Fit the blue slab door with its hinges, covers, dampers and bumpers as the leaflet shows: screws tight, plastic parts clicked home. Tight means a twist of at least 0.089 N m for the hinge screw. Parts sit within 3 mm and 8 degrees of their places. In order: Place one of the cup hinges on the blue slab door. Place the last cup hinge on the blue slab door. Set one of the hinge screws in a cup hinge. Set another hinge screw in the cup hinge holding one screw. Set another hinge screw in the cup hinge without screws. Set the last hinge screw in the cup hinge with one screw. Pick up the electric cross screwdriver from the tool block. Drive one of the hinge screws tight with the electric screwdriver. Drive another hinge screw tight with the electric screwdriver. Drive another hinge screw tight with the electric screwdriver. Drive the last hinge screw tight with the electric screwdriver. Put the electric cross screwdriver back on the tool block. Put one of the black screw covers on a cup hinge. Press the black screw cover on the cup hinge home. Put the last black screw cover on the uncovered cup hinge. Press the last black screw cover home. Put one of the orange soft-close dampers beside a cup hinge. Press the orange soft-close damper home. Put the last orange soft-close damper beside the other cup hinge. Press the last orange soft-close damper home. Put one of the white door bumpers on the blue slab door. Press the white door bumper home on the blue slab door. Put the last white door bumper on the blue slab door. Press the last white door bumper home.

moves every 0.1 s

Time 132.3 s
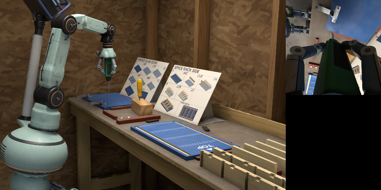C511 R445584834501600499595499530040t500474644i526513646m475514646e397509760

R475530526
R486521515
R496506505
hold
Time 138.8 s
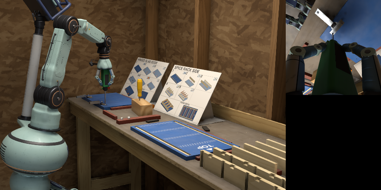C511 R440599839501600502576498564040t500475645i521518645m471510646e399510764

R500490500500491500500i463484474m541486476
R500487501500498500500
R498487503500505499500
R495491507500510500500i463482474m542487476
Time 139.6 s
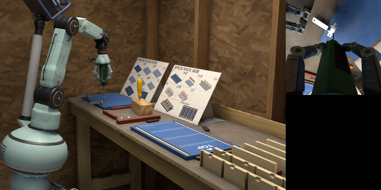C511 R437592845502600501587497549040t500475645i522517645m471511646e399511767

R492497514500517500500i464481474m542488475
R493497513500515500500
R495497508501509500500m543488474
hold
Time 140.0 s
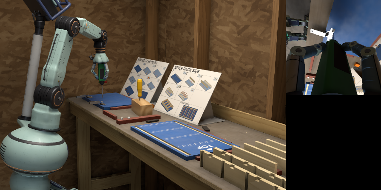C511 R434591850503600501595497530040t500475645i523515645m472512646e400512770

hold
hold
R500503500499498501500
R500507501498497501500i464482474m543488473
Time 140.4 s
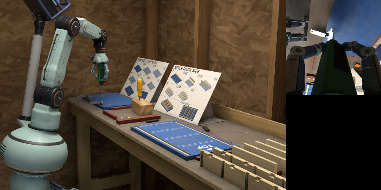C511 R433592850502600501595498531040t500475645i523515645m472513646e400512770

R500508501497496501500
R500508501498496501500
R500506500t500518492m543486472
R500505500
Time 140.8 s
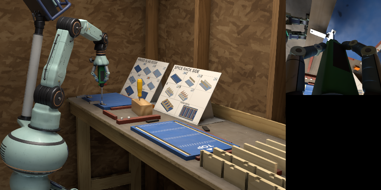C511 R433595851501600498594500535040t500475645i526514645m475515645e401513773

R500505500
R500506500
R500505500i461485476m541485474
R500505500499500500500
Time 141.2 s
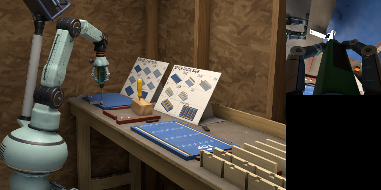C511 R433597851501600499594500535040t500475645i527513645m476515645e401513773

hold
R500506500
hold
hold
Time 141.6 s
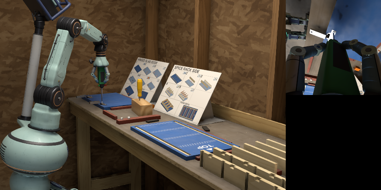C511 R433597851501600498594500535040t500475645i527513645m476515645e401513773

R500506500i460486475m539484474
hold
R500506500
hold
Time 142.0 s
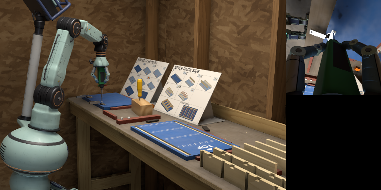C511 R433597851501600498594500535040t500475645i527513645m476515645e401513773

hold
R500506500i460487475m539484475
hold
hold
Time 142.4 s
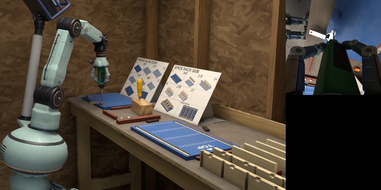C511 R433598851501600498594500535040t500475645i527514645m476515645e401513773

R500506500
hold
Ri460487475m538484476
R500506500
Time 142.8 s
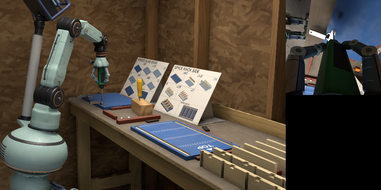C511 R433598851501600498594500535040t500475645i526514645m476515645e401513774

hold
hold
R500506500
hold
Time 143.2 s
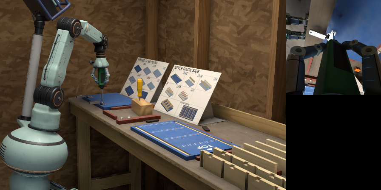C511 R433598851501600498594500535040t500475645i526514645m475515645e401513774

Rt500517493i460488476
R500506500
hold
hold
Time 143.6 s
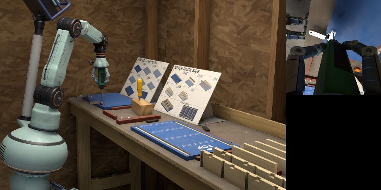C511 R433599851501600498594500535040t500475645i526514645m475515645e401513774

R500506500
hold
hold
R500506500
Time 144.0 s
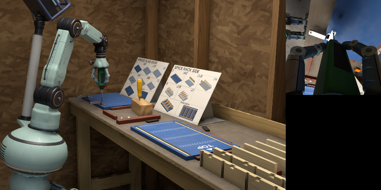C511 R433599851501600498594500535040t500475645i526514645m475515645e401513774

hold
hold
hold
Rt500516493i459489475m539483475
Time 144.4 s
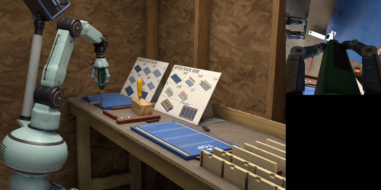C511 R433599851501600498593500536040t500476645i527513645m476517645e401513774

Rm540480473
hold
Ri454494475m536475473
Ri453497474m533472473
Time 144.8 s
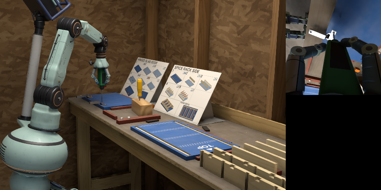C511 R434599850501600498593500537040t500476644i531508644m482522644e401513774

R499504501i452498474m532472474
R499501501i451499474m531471474
R499498500500501500500
R499497500500495500500t501516493m532470473
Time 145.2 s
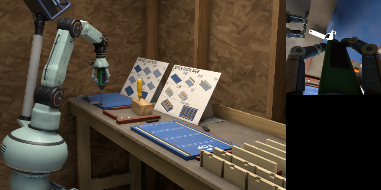C511 R434599851501600497592500540040t500476645i530509644m481520644e401513774

R499497500500489500500
R500497500500485500500
R500497499500484500500t501517492i453497474m532474475
R500497499500484500500t501518491m532476476
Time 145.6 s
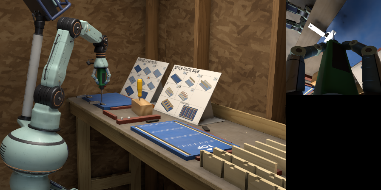C511 R433599851501600498579500561040t500475645i525515645m474514646e401513774

R500497499501484500500t501518492i456493474m536478475
R500497499501484500500t501518492i458491474m539480474
R500497499500484500500t501517492i460488474m539482475
R500498499499483499500t501517492m540483475
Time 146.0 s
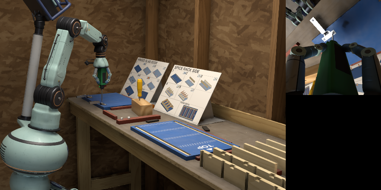C511 R433598851502600499561500579040t500476645i521518644m470511646e401513773

R500498500499484499500m541484475
R500492500499490500500i462486474m542485475
R499484502500498500500
R493474512500508500500
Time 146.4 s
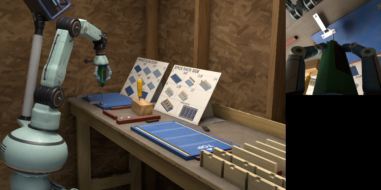C511 R433593852502600499553500585040t500476645i521517644m470512646e401512772

R487467525500515500500i463485474m542486475
R483471535500517500500
R481477540500518500500m543487475
R480486543500518501500
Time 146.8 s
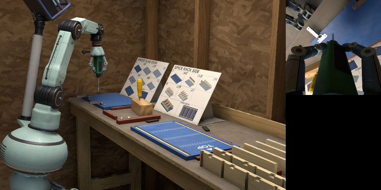C511 R425582867502600498573500569040t500476645i522517644m471512646e401516782

R479494545500518501500i463484475
R478503543500518500500
R477511541501517500500m543487475
R477522536501517500500
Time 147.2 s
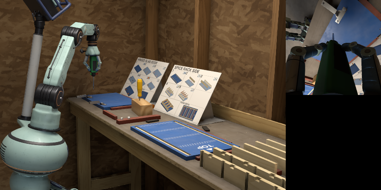C511 R415585886501600497589501546040t500476645i522516645m471513646e399526800

R480528529501516500500
R488519516501510500500t500516492i463484475m543487474
hold
hold
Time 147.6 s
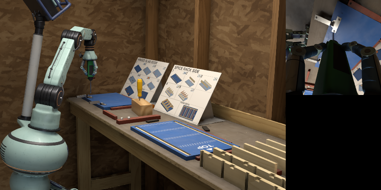C511 R411592892501600497594500535040t500475645i523515645m472514646e398531807

hold
R500507501501501499500m543488474
R500513502501503498500
R500511501
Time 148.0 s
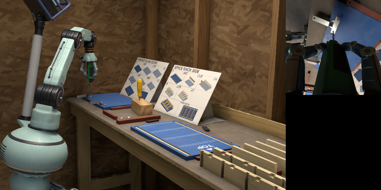C511 R411595892502600498594498533040t500475645i523515645m472514646e398530807

R500506500t499516493i463485476m543488474
R500505500
R500505500
R500505500
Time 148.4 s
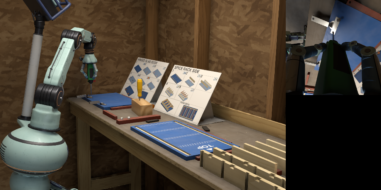C511 R411597892502600499594498533040t500476645i524514645m473515646e398530807

Rt499516493i464486477m543488474
R500505500
hold
R500505500
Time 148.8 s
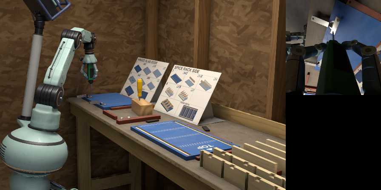C511 R411597892503600499594498533040t500476644i526514645m475517645e398530807

Ri461487477m541484474
R500505500
hold
R500506500t499515494i460488477
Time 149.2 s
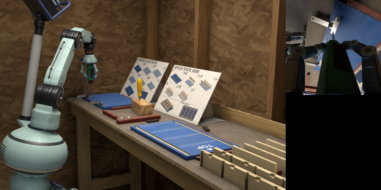C511 R411597892502600499594498533040t500476644i526513645m475517645e398530806

hold
hold
hold
R500506501t499514494i460489477
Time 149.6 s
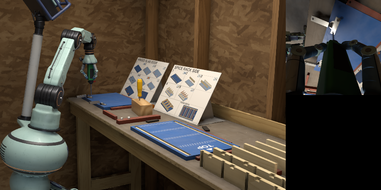C511 R411598892502600499594498533040t500476644i526514645m475517645e398530806

hold
R500506500t499514494m540483475
hold
R499506500
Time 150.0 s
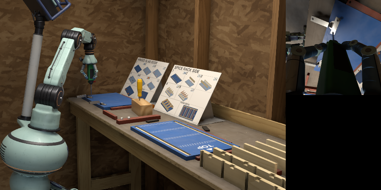C511 R411598892502600499594498533040t500476644i526514645m475517645e398530807

Rt499514494i459489476
R500506500
hold
R500506500
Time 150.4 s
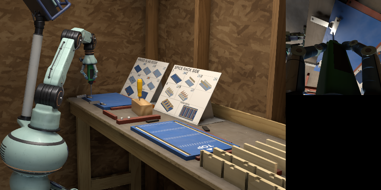C511 R411598892503600499594498533040t500476644i525514645m475516645e398530807

Ri460490476m540484475
R500506500
R500506500
R500506500
